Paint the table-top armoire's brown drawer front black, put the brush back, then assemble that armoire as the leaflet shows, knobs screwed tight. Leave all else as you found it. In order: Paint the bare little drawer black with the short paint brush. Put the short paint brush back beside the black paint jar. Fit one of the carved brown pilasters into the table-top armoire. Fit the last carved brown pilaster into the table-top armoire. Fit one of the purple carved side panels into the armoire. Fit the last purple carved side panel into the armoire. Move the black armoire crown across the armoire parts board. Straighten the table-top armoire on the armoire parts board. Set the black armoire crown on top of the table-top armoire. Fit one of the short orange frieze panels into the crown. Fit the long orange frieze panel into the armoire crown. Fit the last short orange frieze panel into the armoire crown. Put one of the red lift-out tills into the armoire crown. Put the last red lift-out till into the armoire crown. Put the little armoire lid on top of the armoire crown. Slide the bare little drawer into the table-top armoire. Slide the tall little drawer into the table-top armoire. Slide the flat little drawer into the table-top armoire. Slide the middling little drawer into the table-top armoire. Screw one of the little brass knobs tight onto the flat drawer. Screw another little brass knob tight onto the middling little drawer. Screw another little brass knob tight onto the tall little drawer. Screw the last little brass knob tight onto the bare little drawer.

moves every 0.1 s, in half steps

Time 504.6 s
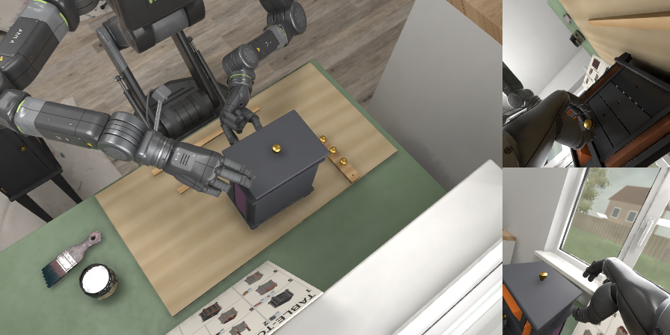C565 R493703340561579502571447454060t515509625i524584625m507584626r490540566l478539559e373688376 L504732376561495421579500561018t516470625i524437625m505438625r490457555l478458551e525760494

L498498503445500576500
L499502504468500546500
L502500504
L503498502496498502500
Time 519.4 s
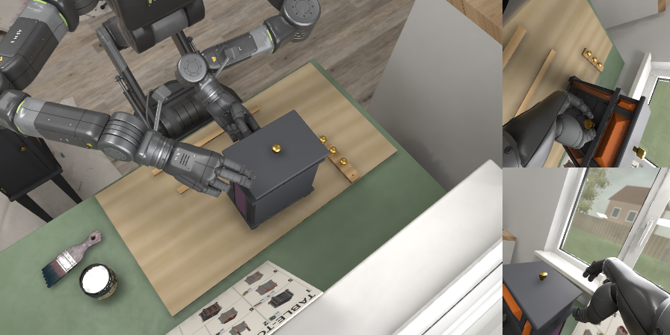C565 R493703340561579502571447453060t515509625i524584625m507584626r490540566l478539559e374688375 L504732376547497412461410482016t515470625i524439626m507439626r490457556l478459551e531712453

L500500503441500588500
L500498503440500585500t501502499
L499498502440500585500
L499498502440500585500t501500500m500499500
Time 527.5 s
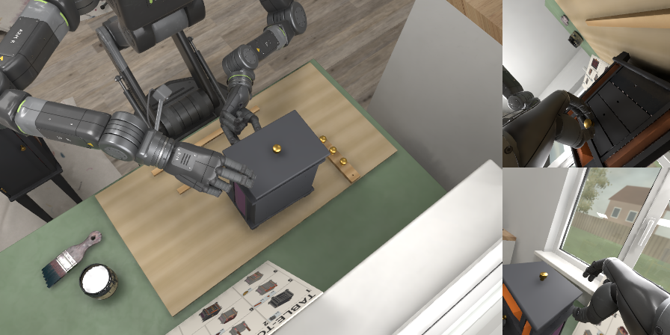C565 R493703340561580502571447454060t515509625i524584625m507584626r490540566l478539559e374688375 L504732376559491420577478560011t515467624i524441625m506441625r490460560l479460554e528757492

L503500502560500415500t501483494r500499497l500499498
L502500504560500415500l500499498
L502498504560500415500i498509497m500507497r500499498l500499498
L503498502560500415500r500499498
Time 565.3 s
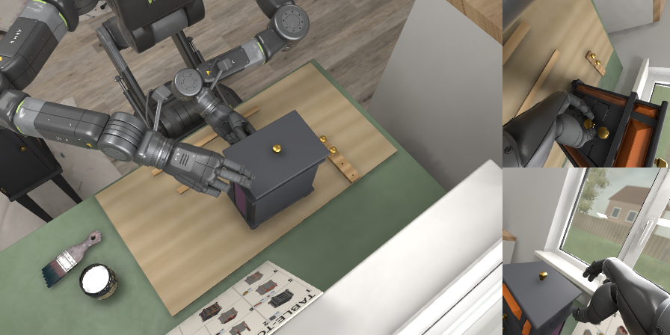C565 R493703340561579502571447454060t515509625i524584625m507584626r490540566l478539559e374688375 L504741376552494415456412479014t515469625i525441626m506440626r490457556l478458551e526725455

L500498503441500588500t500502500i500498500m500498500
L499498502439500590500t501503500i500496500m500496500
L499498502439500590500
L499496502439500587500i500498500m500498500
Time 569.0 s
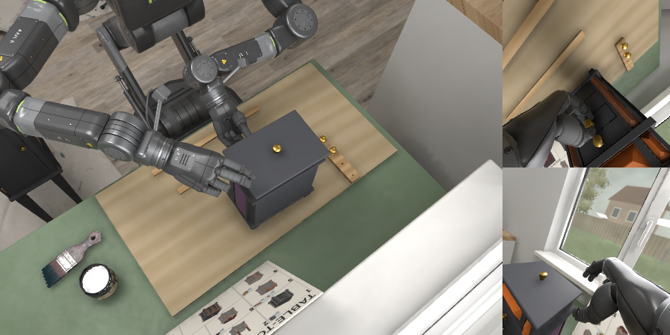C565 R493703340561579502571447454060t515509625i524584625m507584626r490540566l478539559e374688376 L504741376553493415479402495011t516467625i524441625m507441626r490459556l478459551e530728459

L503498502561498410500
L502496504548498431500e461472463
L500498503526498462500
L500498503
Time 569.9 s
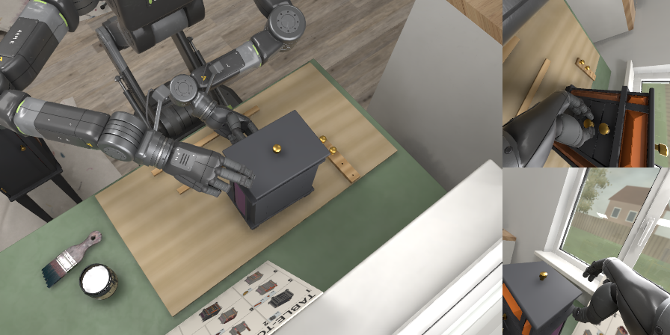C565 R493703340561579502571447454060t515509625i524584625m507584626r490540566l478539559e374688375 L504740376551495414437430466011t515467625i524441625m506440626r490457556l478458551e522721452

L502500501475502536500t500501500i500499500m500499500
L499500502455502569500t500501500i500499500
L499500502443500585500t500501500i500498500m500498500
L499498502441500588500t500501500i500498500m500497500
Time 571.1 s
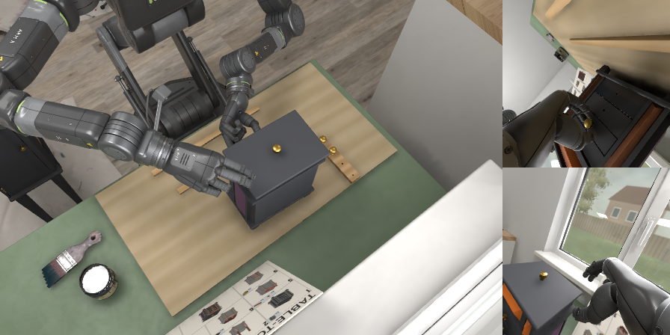C565 R493703340561579502571447454060t515509625i524584625m507584626r490540566l478539559e374688375 L504740376561500421577478560020t515471624i524437625m506436625r490459560l478460555e527757491

L496498502438500588500r500499505l500501504e371578568
L499498502444500580500r500501505
L499500504463500552500r500501505l500501502
hold
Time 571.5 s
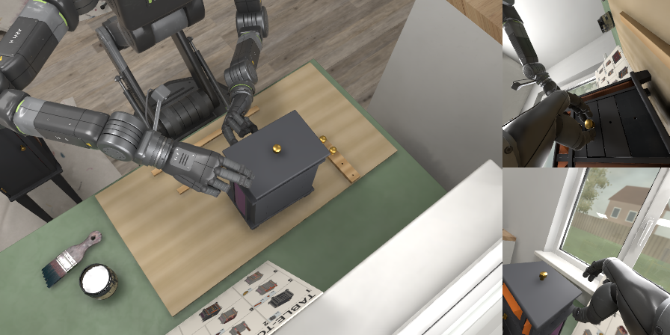C565 R493703340561579502571447453060t515509625i524584625m507584626r490540566l478539559e374688376 L504740376560503420574534557020t515471624i524436625m506436625r490460565l478461559e503770501

L502500501496500502500
hold
hold
Lt500496500i500505500m500504500
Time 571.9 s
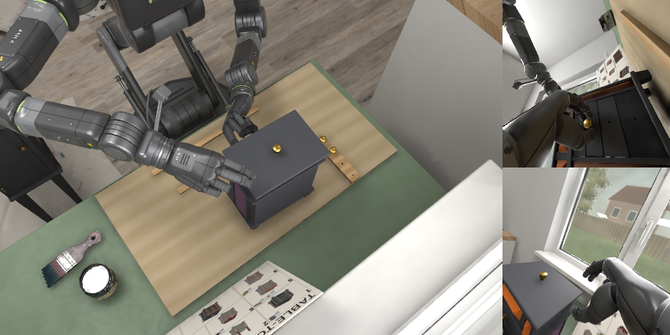C565 R493703340561579502571447454060t515509625i524584625m507584626r490540566l478539559e374688375 L504740376560503420574534557019t515471624i524436625m506436625r490460566l478461559e502770502

hold
Lt500496500i500505500m500504500
Lt500501500i500506500m500505500
Lt500494498i499503499m500502499r500500499
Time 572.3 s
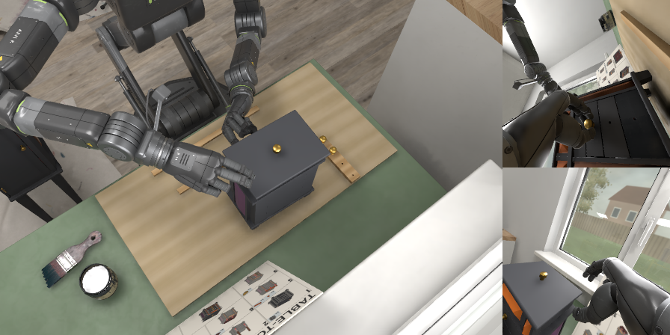C565 R493703340561579502571447454060t515509625i524584625m507584626r490540566l478539559e374688375 L504740376560503420575534557014t515470625i524441626m507441626r490460566l478461559e502770502

L500498503t501487496i499505498m499504498r500500497l501499498
Lt502481494i498506497m499505497
Lm499506497r500500497l501499497
L499496502512500481500i498508497m500507497r500500497
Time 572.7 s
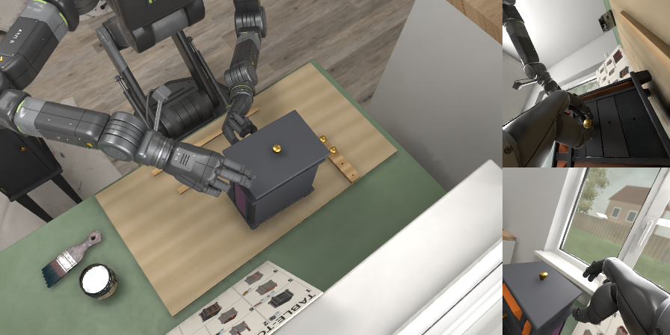C565 R493703340561579502571447454060t515509625i524584625m507584626r490540566l478539559e374688375 L504741376560503420575533558011t515467624i523441625m506440625r490460563l479460557e502770502

L497496500536500447500r500500497l500500498e603466473
L499498502553500420500r500500497l500500498
L500500503559500412500t500484495r500500497l500500498
L502500501561502410500
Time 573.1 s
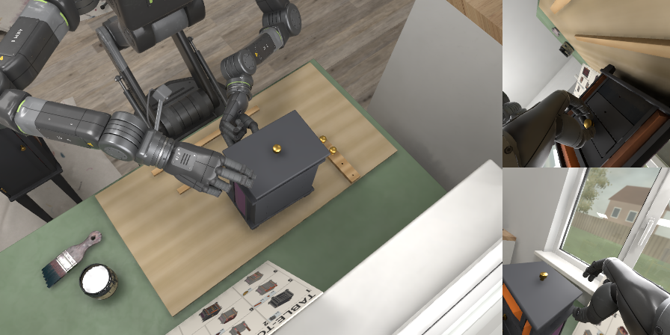C565 R493703340561579502571447454060t515509625i524584625m507584626r490540566l478539559e374688375 L504741376561497421575468558011t516467624i523441625m506441625r490460559l479460554e525759493

L502500501562502409500r500499497l500499498e564414413
L500498503562500412500
L500498503562500412500
L500498503562500412500r499499499l500499498
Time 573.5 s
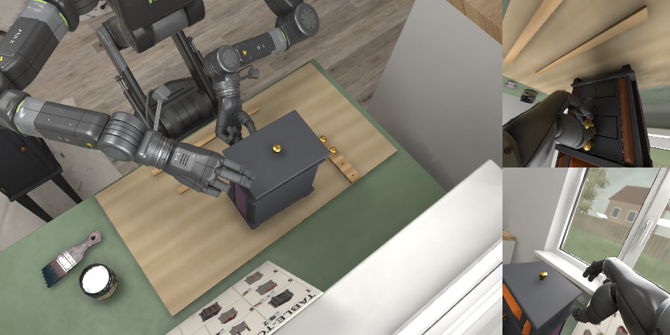C565 R493703340561579502571447453060t515509625i524584625m507584626r490540566l478539559e373688375 L504741376557493418533411531011t516467624i523441625m506441625r490459557l478459552e534742475

L500498503561500410500
L500498503561500410500
L503498502559498412500r500498499
L503498502562498412500
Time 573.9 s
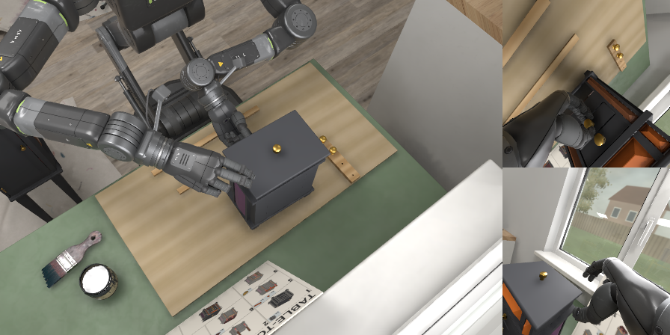C565 R493703340561579502571447453060t515509625i524584625m507584626r490540566l478539559e374688375 L504741376552493415470405490011t516467624i523441625m506441625r490458556l478458551e530728459

L500498503562498412500
L500496503548498431500e459472464
L500496503523500467500t499484494
L500498503507500490500
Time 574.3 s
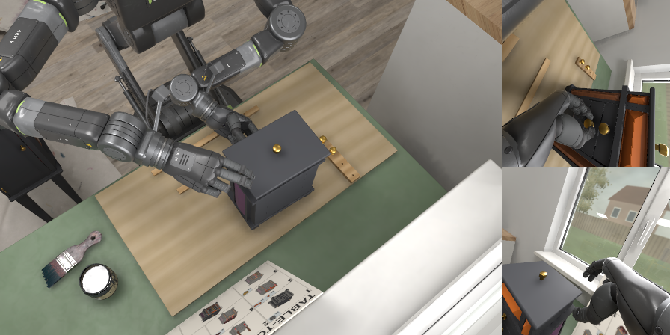C565 R493703340561579502571447453060t515509625i524584625m507584626r490540566l478539559e374688375 L504740376550495414436430467011t515467624i523441625m506441625r490457556l478458551e523721452

hold
hold
L500498503499500502500t500488496i499506498m500505498
L500498503494500508500t500496499i500502499m500502499
L500500503475500536500t500501500i500499500m500499500
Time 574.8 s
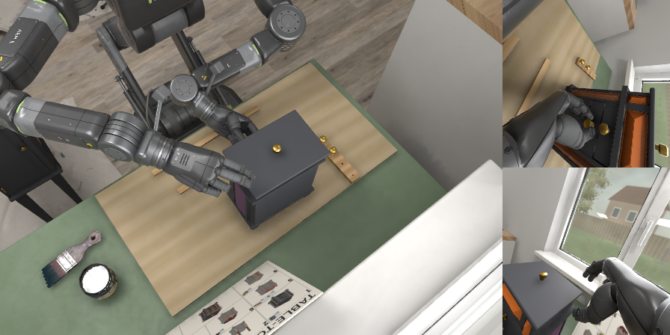C565 R493703340561579502571447454060t515509625i524584625m507584626r490540566l478539559e374688375 L504740376551495414438429467012t515467624i523441625m506441625r490457556l478458551e523721452

L499500502454500568500t500501500i500499500m500499500
L499498502443500585500t500502500i500498500m500498500
L500498503441500588500
L500498503439500590500
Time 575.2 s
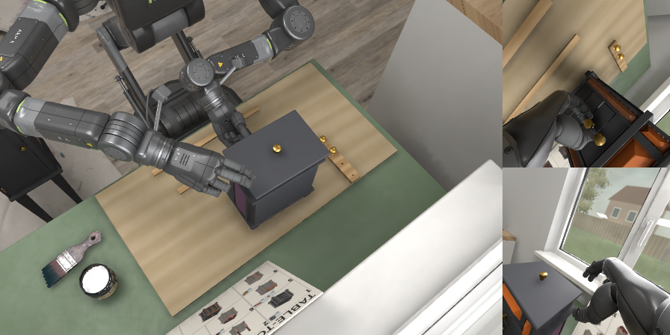C565 R493703340561579502571447454060t515509625i524584625m507584626r490540566l478539559e374688375 L504741376554494416487401499016t515470624i524439625m506439625r490457556l478458551e529731461

L499498502439500590500
L499496502439500587500e512574580
L500496503439502587500
L499498504439502587500
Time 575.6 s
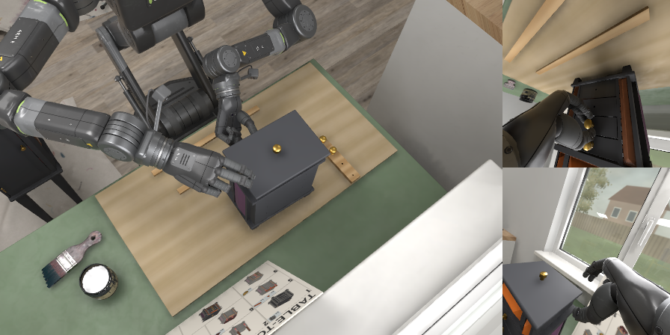C565 R493703340561579502571447453060t515509625i524584625m507584626r490540566l478539559e374688375 L504741376559496419548421539017t515470624i524438625m506438625r490457556l478458551e533746477

L498496503438500588500
L498498503438500588500t500499500i500498500m500499500r500501502l500501501
L498496503438502588500r500502504l500501504e409582579
L498496503438502588500r500501503l500501503
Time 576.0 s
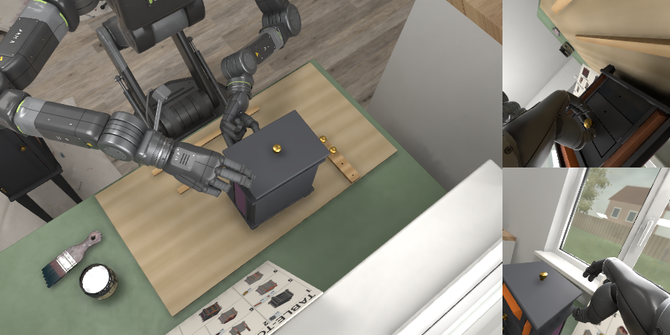C565 R493703340561579502571447454060t515509625i524584625m507584626r490540566l478539559e374688375 L504740376561500420579488560017t515470624i524437625m506437625r490458558l478459552e522762495

L499498502443500582500t500501500m500499500r500500504l501502503
L500502503464498551500r500500503l501502503
Lr500500502
L499498502496500502500r500500502l500500503
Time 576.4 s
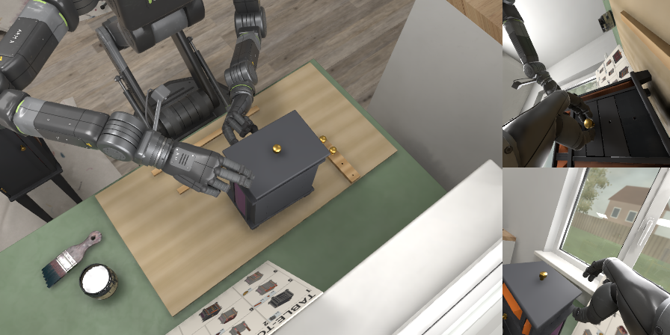C565 R493703340561579502571447453060t515509625i524584625m507584626r490540566l478539559e374688375 L504741376560504420574534558019t515470624i524436625m506437625r490458562l479461556e502770502

Lr500500502l500500503
Ll501500502
Lt500496500i500504500m500504500r500502503l501500502
L500498503
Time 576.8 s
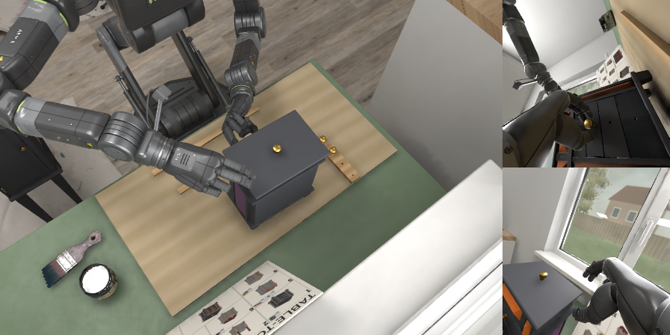C565 R493703340561579502571447454060t515509625i524584625m507584626r490540566l478539559e374688375 L504740376560503420574534557018t515470624i524437625m506437625r490459564l479461559e501770502

Li500504500m500504500r500501502
Lt500501500i500505500m500504500
Lt501496499i500502499m500501499
Lt501489497i499504498m500504498r500500498l500499498
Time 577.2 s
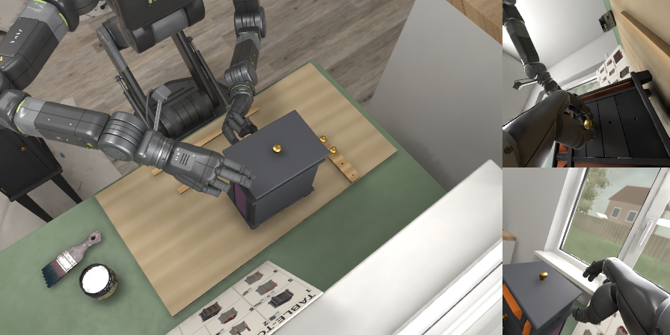C565 R493703340561579502571447454060t515509625i524584625m507584626r490540566l478539559e374688375 L504740376560503420575534557013t515469624i524441625m506441625r490460566l479461560e502770502

Lt502482494i499505497m500505497r500500497l500500497
Li498507497m500507497l501500497
L499498502512500481500r500500497l501500497
L497498500536500447500r500500497
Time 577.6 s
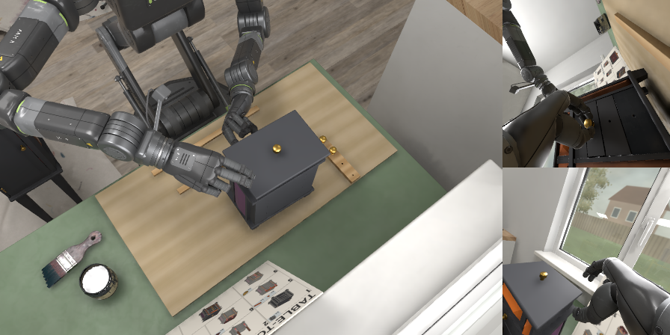C565 R493703341561579502571447454060t515509625i524584625m507584626r490540566l478539559e374688375 L504740376560502420577523559011t515467624i523441625m506441624r490460562l479461556e504770501

L499498502552500422500l500500498e639438453
L502500501559500412500t501484495i499507498r500500497l500500498
L502500501561500410500
L500500503562502409500r500499497l500499498
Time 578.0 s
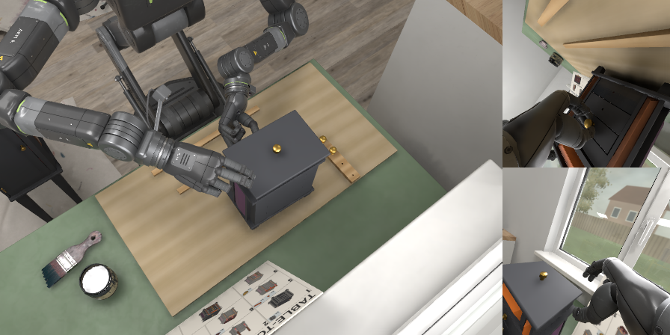C565 R493703340561579502571447453060t515509625i524584625m507584626r490540566l478539559e374688375 L504740376560496420568450554011t516467624i523441625m506441624r490460559l479461554e529755489

L500500503562500412500
L502500501561500413500
L502498501561500413500r499499499l500499499
L503498502562500412500e479434419
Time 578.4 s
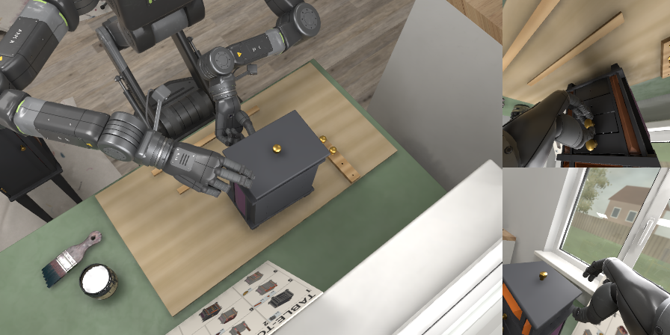C565 R493703340561579502571447453060t515509625i524584625m507584626r490540566l478539559e374688375 L504741376556493417518404520011t516467624i523441625m506441624r490459557l478459552e534738471

L502498504561498410500
L500498503559498412500t500484495r500499499l500499499
L502498501559498412500
L502496501561500413500
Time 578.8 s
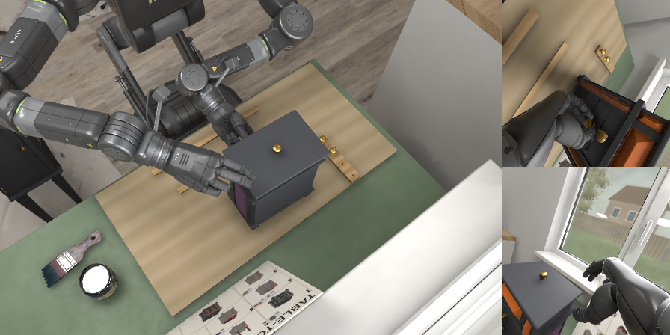C565 R493703340561579502571447454060t515509625i524584625m507584626r490540566l478539559e374688375 L504741376551493415455413479011t515467624i523441625m506441624r490458556l478458551e527726456

L502496501548500431500e462468464
L500496503523498467500
L500498503
hold
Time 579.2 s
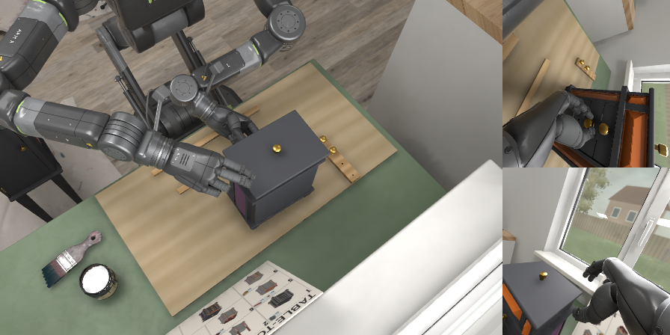C565 R493703340561579502571447454060t515509625i524584625m507584626r490540566l478539559e374688375 L504740376551495414436431466011t515467624i523440625m506441625r490458556l478458551e522721452

hold
Lt500488496i499505498m499505498r500499500
L499498502495500506500t500496499i500502499m500502499
L499498502475500536500t500501500i500499500m500499500r500501500
L499500502455500569500t500502500i500499500r500501500
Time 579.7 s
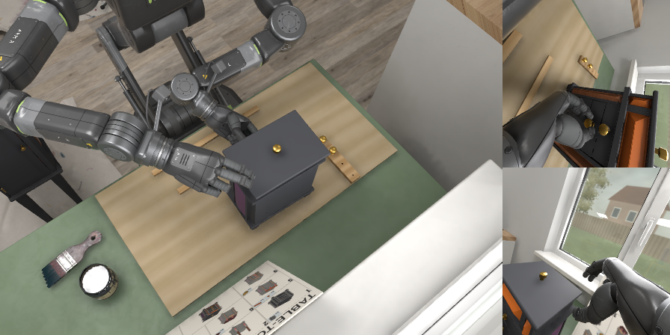C565 R493703340561579502571447454060t515509625i524584625m507584626r490540566l478539559e374688375 L504741376551495414444422472013t515468624i524440625m506440625r490457556l478458551e524723453

L500500503443502585500t500502500i500498500m500498500
L500498503441500588500
L500498503441500588500
L499498502438500588500
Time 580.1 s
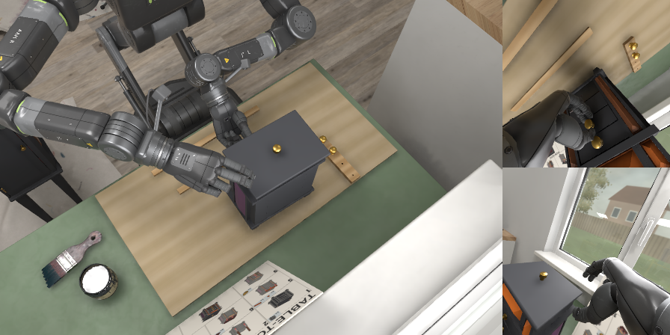C565 R493703340561579502571447454060t515509625i524584625m507584626r490540566l478539559e374688376 L504741376556494417504401509017t514470624i524438625m506438625r490458556l478458551e531735465

L500496503439500587500
L500496503438500588500t501499500e502576587
L499496502438502588500
L498498503438502588500m500499500r500500502l500501501
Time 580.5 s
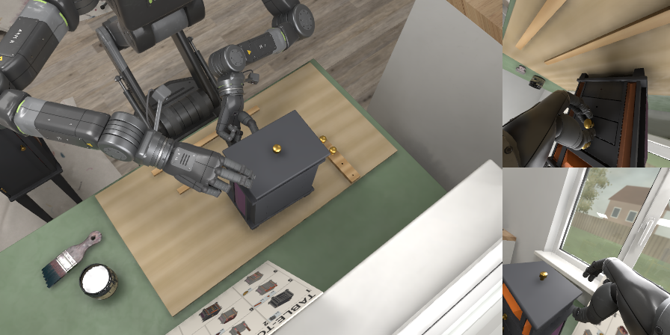C565 R493703340561579502571447454060t515509625i524584625m507584626r490540566l478539559e374688375 L504740375560496420559435547016t515469624i524438625m506438625r490458556l478458551e531750482

L498496503438500588500l501502502
L498498503438500588500e409584579
L496496502439502587500t500501500i500499500r500500502l500500502
L498500503443502582500l500500502
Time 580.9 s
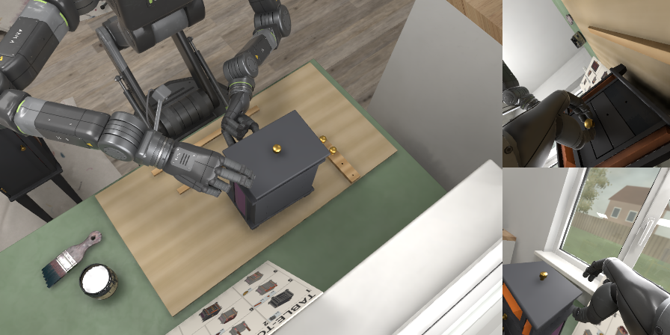C565 R493703341561579502571447454060t515509625i524584625m507584626r490540566l478539559e374688375 L504740375561502420579506561017t515470624i524438625m506437625r490458559l479460553e515766498

L499500504463500552500r500500502
L500502503485498519500
L502498501m500499500r500500502l500500502
Ll501501503
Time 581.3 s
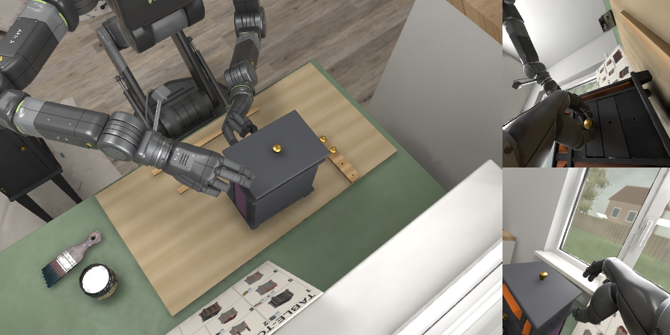C565 R493703340561579502571447453060t515509625i524584625m507584626r490540566l478539559e374688375 L504740376560503420574534558018t515470624i524437625m506437625r490458561l478460555e502770501

Lr500500502
Lt500496500i500503500m500504500r500501505l501501504
hold
Lt500496500i500503500l500500502
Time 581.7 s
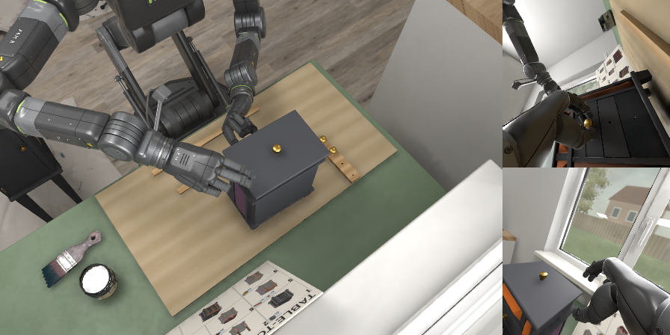C565 R493703340561579502571447454060t515509625i524584625m507584626r490540566l478539559e374688375 L504740376560503420574534558015t515469624i524439625m506439625r490459565l479461559e501770501

Lt500501500i500504500m500504500
Lm500499500
Lt500496499i499500500m500501500
Lt501487497i499501499m500503498r500500498l500500498
Lt501485496i499503499m500505498r500500497l501500497
L499498502512500481500t501489497
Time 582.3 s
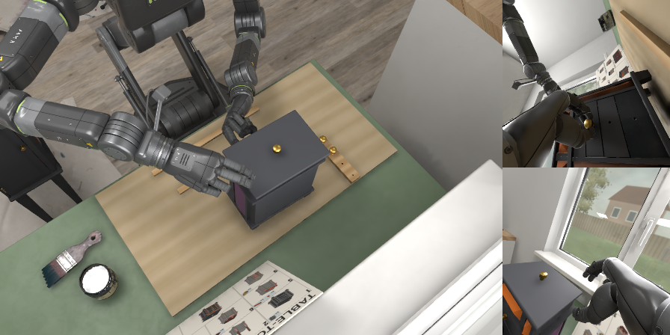C565 R493703340561579502571447454060t515509625i524584625m507584626r490540566l478539559e374688375 L504741376560503420574534558012t515467624i524440625m506440625r490459565l479461558e501770501

L497496500534502448500t501489497i499505499m499505498r500500497l501499497e602466475
L499498502552502422500t501487496i499505498m499505498r500500497
L500500503561500410500t501485495m500505498l500500498
L502500501561500410500t500483494i499506497m500505497r500500497l500500498
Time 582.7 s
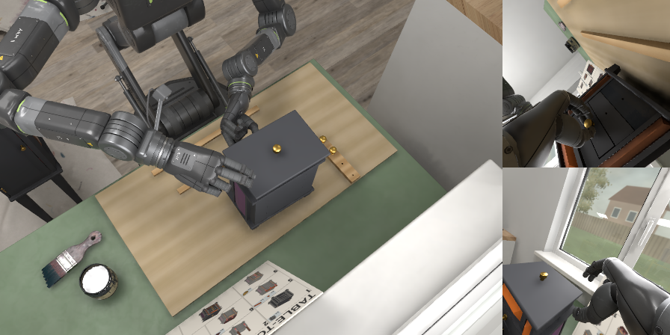C565 R493703341561580502571447454060t515509625i524584625m507584626r490540566l478539559e374688375 L504740376561498421577477559011t516467624i523440625m506441625r490460561l479460555e524760493

L502500501561502410500m500506497l500500498
L500500503561502410500r500500497l500499498
L500500503563500410500r500499497l500499498e511424410
L500500503563498410500
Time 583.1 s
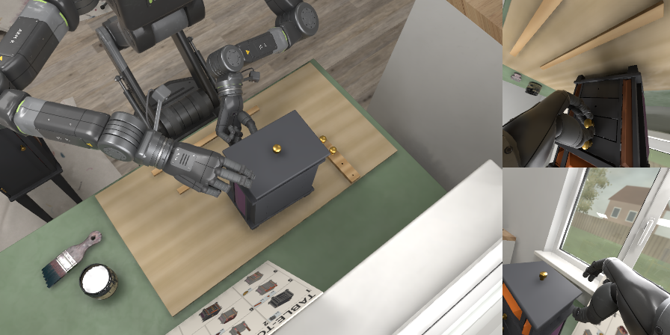C565 R493703340561579502571447453060t515509625i524584625m507584626r490540566l478539559e373688376 L504740376558493418541416536011t516466624i524440624m506441624r490459558l479460553e534743475

L500498503563500410500
L500498503561500410500r499499499l500499499
L502498504561500410500
L502498504561498410500
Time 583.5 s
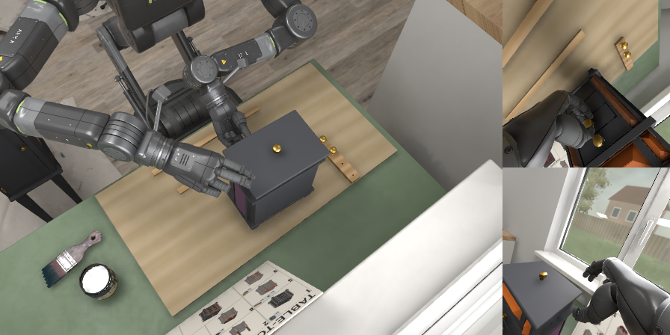C565 R493703340561579502571447453060t515509625i524584625m507584626r490540566l478539559e374688375 L504740376553492415478403495011t516466624i524440624m506441624r490458557l478459551e529728460

L502498504562498412500
L502498501548498431500
L502498501524498465500r500499499
hold
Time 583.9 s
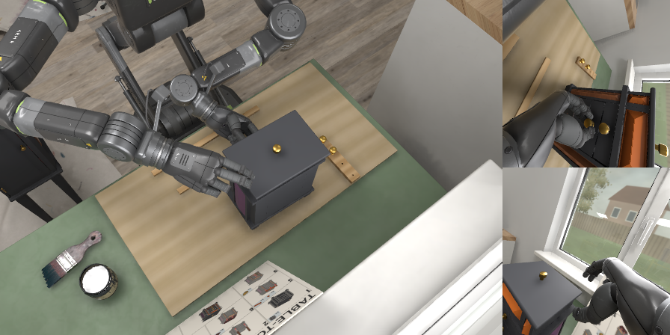C565 R493703340561579502571447453060t515509625i524584625m507584626r490540566l478539559e374688375 L504741375550495414436430467011t516466624i524440624m506441624r490458556l478458551e523720451

L502498504
hold
Lt499488496i499505498m500505498
Lt500496499i500502500m500502500
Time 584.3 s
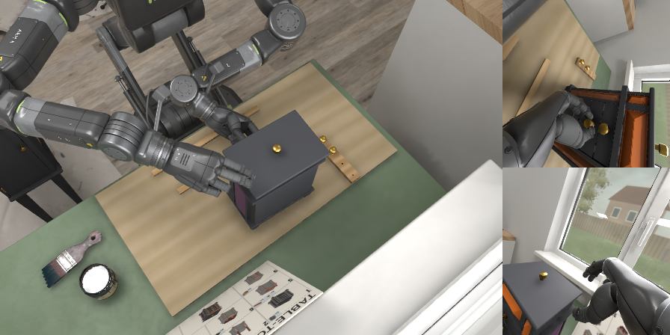C565 R493703340561579502571447454060t515509625i524584625m507584626r490540566l478539559e374688375 L504741376551495414436430466011t516466624i524440624m506441625r490457556l478458551e523720451

L500498503495500506500t500501500i500499500m500499500
L499498502475500536500t500501500i500499500m500499500
L499498502455500569500t500501500i500498500m500498500
L499498502443500585500
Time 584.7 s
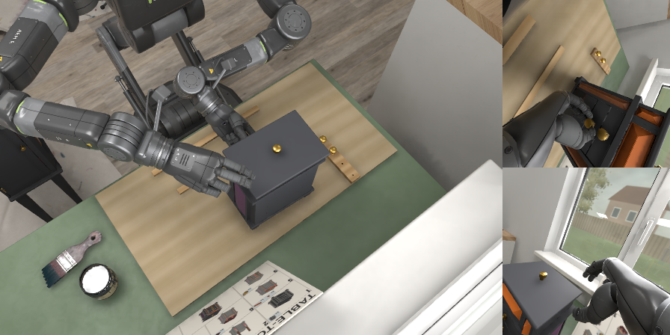C565 R493703340561579502571447454060t515509625i524584625m507584626r490540566l478539559e374688375 L504741376553494415464408484015t515469624i524438625m506439625r490457556l478458551e526724455

L500498503441500588500m500499500
L500498503438500588500i500501500
L500498503438500588500
L499498502439502587500e514574581
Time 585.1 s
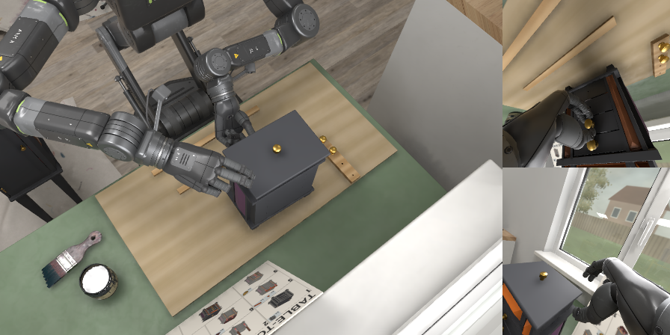C565 R493703340561579502571447454060t515509625i524584625m507584626r490540566l478539559e374688375 L504741376558494418527407526016t515469624i524438625m506438625r490457556l478458551e533737468

L499498502439502587500t501499499
L500498503439500590500
L499496504439500590500
L498496503438502588500
